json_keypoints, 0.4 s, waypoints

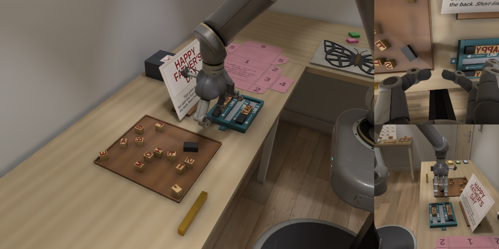R 505 -51 88, -2 -7 -100, -24 -97 7, 22, tips 0 -24 158, 30 117 164, 0 22 160, -30 124 158. Camera 294 713 697, 28 -73 -63, -93 -36 0
{"arm": {"points": [506.8, -43.3, 207.5, 509.7, -30.7, 86.3, 499.6, -71.8, 89.2], "thumb": [0.0, -24.1, 158.0], "index": [30.3, 116.5, 164.0], "middle": [0.0, 21.7, 160.2], "ring": [-30.3, 123.8, 157.9]}}

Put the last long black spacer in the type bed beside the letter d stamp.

{"arm": {"points": [528.2, 11.6, 200.5, 525.4, 25.0, 79.5, 534.7, -16.1, 82.0], "thumb": [0.0, -23.7, 158.0], "index": [30.3, 121.5, 159.4], "middle": [0.0, 21.0, 160.1], "ring": [-30.3, 125.0, 157.2]}}
